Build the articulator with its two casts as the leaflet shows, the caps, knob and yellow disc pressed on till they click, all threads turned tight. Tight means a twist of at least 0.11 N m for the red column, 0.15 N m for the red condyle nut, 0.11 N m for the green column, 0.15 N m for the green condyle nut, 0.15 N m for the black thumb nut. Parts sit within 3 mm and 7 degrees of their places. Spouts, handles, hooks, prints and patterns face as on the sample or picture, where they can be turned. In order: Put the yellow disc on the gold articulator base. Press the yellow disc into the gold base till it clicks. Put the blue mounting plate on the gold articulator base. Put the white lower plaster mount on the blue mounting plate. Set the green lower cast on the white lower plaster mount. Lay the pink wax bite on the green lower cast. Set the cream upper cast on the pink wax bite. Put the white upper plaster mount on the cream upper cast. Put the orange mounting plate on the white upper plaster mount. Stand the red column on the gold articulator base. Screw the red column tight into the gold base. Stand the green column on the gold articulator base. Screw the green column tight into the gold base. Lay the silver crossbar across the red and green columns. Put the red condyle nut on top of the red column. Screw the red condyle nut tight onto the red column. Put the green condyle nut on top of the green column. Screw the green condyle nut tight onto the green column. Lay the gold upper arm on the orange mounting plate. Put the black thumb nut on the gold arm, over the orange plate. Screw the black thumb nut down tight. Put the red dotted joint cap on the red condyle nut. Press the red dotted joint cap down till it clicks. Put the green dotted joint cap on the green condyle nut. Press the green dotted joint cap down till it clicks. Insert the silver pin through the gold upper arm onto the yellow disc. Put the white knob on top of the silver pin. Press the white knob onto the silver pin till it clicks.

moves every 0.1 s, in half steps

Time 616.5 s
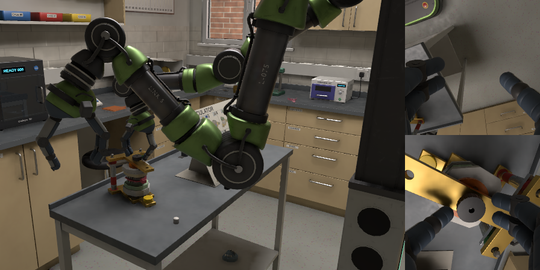C517 R446607540483598506406482530042t500470645i512529647m488529647e522530527 L438565416500600500415500447060t500539645i512462646m488462647e518566423

R504498505500360500500
R504498505500360500500
R502498504502360499500
R504498503502360499500
R503498501502360499500
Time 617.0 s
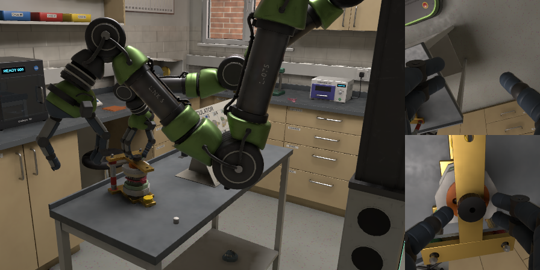C517 R446607540488598487433482428042t500470645i512529647m488529647e526535524 L438565416500600500415500447060t500539645i512462646m488462647e518566423

R501498502502360499500
R501498502502360499500
R501498502502364499500
R501498502501382502500
R501498502501406502500
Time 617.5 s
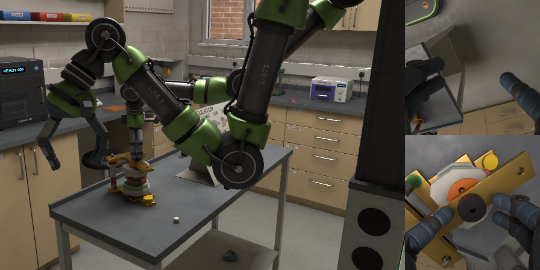C517 R445607540505598483524482405042t500470645i512529647m488529647e533543522 L438565416500600500415500447060t500539645i512462646m488462647e518566423

R503498501501440502500
R503498501
hold
hold
hold
R503500501t500504500i500496500m500495500
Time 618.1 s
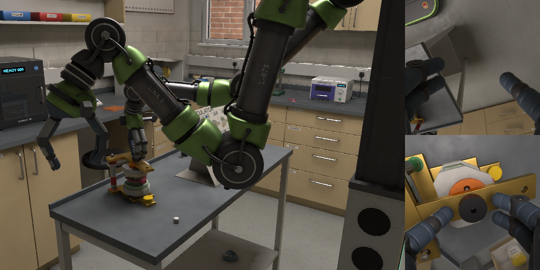C517 R445607541509599485549483414042t500470645i512529647m488529647e535545522 L438565416500600500415500447060t500539645i512462646m488462647e518566423

R501500502t500512500i500488500m500487500
R501500502t500512500i500488500
Rt500512500i500488500m500487500
R505500502t500502499i500498499m500498499
R505502502t500512494i500490496m500490495
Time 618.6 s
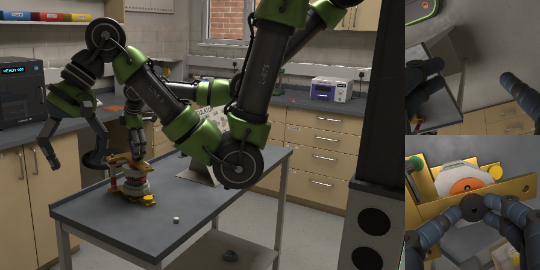C517 R445607541508599485549483414023t500480646i512520648m488519648e535544522 L438565416500600500415500447060t500539645i512462646m488462647e518566423

R507508501t500523487i500481491m500481490
R507510501500502500500t500528484i500477490m500477489
R509512500500512500500t500527486
R509514500500528500500i500477491m500477491
R512514501500564500500
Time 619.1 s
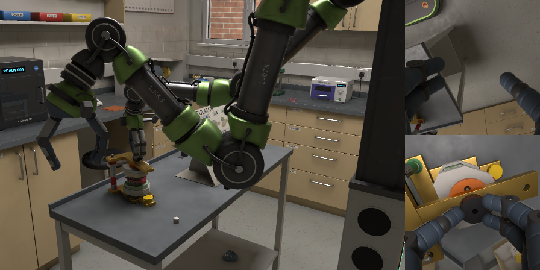C517 R445608541507598484543483411019t500483643i512519646m488518646e535544522 L438565416500600500415500447060t500539645i512462646m488462647e518566423

R512514501499600498500
R513514500499626498500
R513512500501636497500
R514512498503638496500
R514512496503640496500
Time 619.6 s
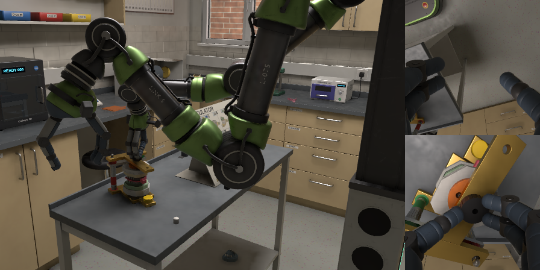C517 R446608541492598483463481409019t500483643i512519646m488518646e529538523 L438565416500600500415500447060t500539645i512462646m488462647e518566423

R514512496501640497500
R513512494501640497500
R511512495500640496500
R511512495500640496500
R510512493498640496500
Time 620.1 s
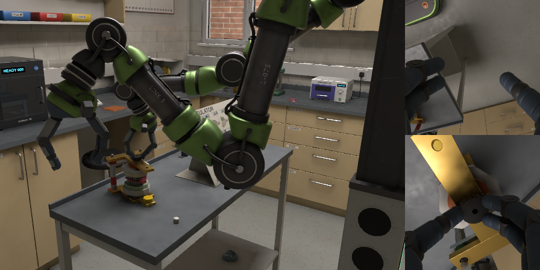C517 R446608540481598497403481484019t500483643i512519646m488518646e523532526 L438565416500600500415500447060t500539645i512462646m488462647e518566423

R508512494498640496500
R506512495498640496500
R506512495496640497500
R504512494496640497500
R505512496496640497500
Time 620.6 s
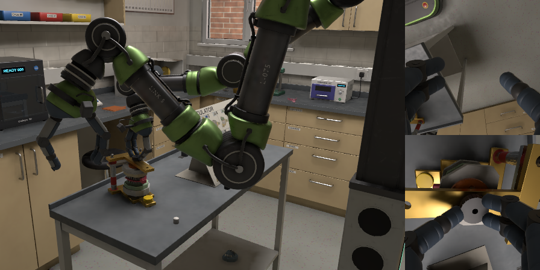C517 R446608539487598515436480574019t500483643i512519646m488518646e525534528 L438565416500600500415500447060t500539645i512462646m488462647e518566423

R503512496496640497500
R502512499496640500500
R502512499496640500500
R503512501496640500500
R501512502496640500500
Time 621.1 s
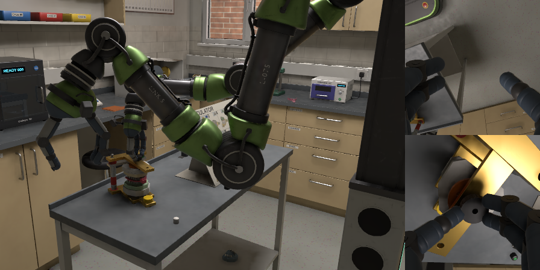C517 R445608539505598518530481594019t500483643i512519646m488518646e532541528 L438565416500600500415500447060t500539645i512462646m488462647e518566423

R502512504496640502500
R504514503498640501500
R504514505499638503500
R504514505499620503500
R504512505499596503500
